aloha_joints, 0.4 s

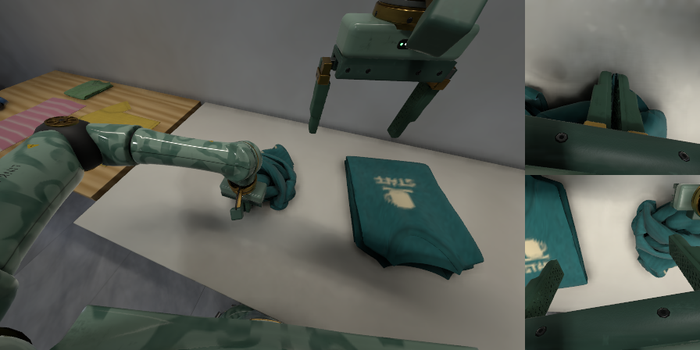R joints 137 33 -96 110 -93 114 -141, 396 -112 329, 0 0 -100, 0 100 0, 110. L joints 90 26 -100 111 104 -96 104, 413 77 13, 1 2 -100, 22 97 2, 5. Torso joints 279. Base. Camera 165 6 488, 62 5 -78, 8 -100 0
[1.563, 0.458, -1.753, 1.942, 1.821, -1.684, 1.808, 0.04, 2.397, 0.568, -1.675, 1.912, -1.627, 1.993, -2.468, 1.00, 0.279, 0.000, 0.000, 0.000]

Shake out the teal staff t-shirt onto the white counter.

[1.623, 0.477, -1.731, 1.967, 1.887, -1.705, 1.796, 0.00, 2.398, 0.568, -1.675, 1.913, -1.627, 1.993, -2.467, 1.00, 0.279, 0.000, 0.000, 0.000]
